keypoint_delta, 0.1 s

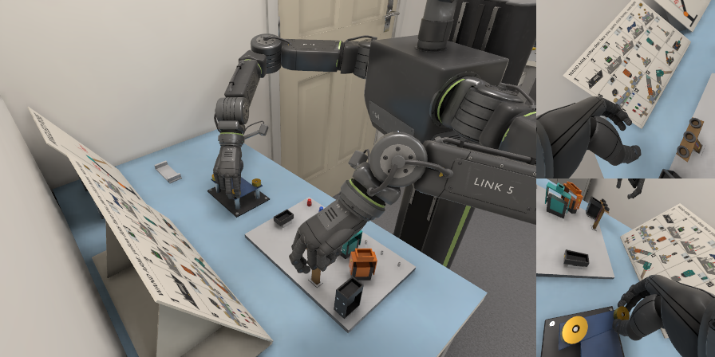R -101 505 669, 1 100 0, -14 0 -99, 17, tips 13 24 104, 20 53 105, 5 54 105, -8 34 55, -18 33 49. L 63 407 351, 0 100 0, 96 0 29, 32, tips 13 -17 105, 20 -62 105, 5 -62 105, -9 -34 56, -18 -33 50. Base. Camera 557, -2 57 82, 100 4 0

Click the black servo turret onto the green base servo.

R501499503500501483497501518t505538479i497481492m499482491r500500497l501500498 L500500500505500501496500498t500500500i500500500m500500500r500500500l500500500 B500500500
